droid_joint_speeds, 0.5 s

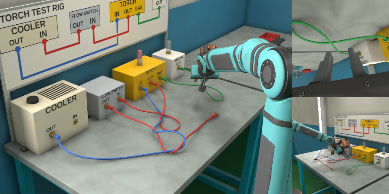R joints 66 1 112 -18 21 23, 344 -685 108, 20 -71 -68, 96 27 0, 32. Camera 220 771 750, 22 -86 -45, -97 -26 2

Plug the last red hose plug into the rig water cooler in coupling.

[-0.27, -0.21, 0.34, -0.98, 0.58, 1.61, 0.71]
